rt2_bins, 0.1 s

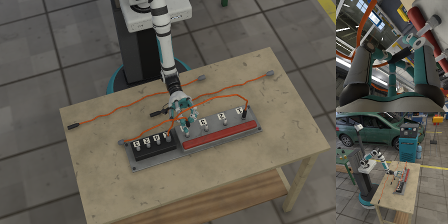R 745 11 947, 100 3 -9, -2 99 14, 13, tips 0 -14 133, 49 -16 151, 8 14 132, -7 12 132, -57 -19 154. Base. Camera 1724 -279 2618, -53 11 -84, 27 96 -4

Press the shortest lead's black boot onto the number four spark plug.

0 131 127 127 124 128 129 255 128 128 128 128 128 128 128 128 128 128 128 128 128 128 128 128 128 128
